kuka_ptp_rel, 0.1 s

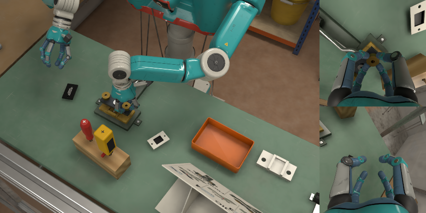R joints 42 45 -28 122 33 -92 133, 530 -236 171, 71 6 -70, 15 -99 6, 42, tips 0 -28 123, 28 0 123, 0 28 123, -28 0 123. L joints 71 14 -48 69 -119 104 144, 515 42 84, 1 1 -100, 6 100 1, 26, tips 0 20 122, 19 0 122, 0 -20 122, -20 0 122. Torso joints 470. Base. Camera 1050 482 1130, -47 -27 -84, -48 88 -2

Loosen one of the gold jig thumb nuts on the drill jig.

R: GRIP(42.7)
L: PTP_REL {A1 0.01, A2 0.03, A3 0.04, A4 -0.03, A5 0.00, A6 -0.04, A7 0.35}
L: GRIP(29.7)
L: SET_thumb({thumb_x 0.0, thumb_y 1.3, thumb_z 0.2})
L: SET_index({index_x 1.3, index_y 0.0, index_z -0.1})
L: SET_middle({middle_x 0.0, middle_y -1.2, middle_z -0.1})
L: SET_ring({ring_x -1.3, ring_y 0.0, ring_z -0.1})
